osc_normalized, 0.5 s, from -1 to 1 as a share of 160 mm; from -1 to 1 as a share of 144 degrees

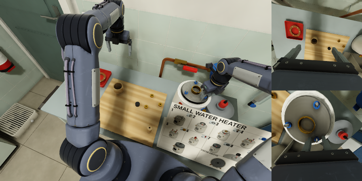R 533 -203 195, 0 0 -100, 63 -78 0, 36. L 582 315 312, 0 0 -100, 7 -100 0, 110. Base. Head 20 56. Camera 41 24 812, 53 19 -83, 34 -94 0

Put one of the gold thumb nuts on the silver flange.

[0.002, 0.113, 0.268, 0.000, 0.000, 0.033, 0.35, 0.000, 0.000, 0.000, 0.000, 0.000, 0.000, -1.00, 0.000, 0.000, 0.000, 0.000, 0.000]
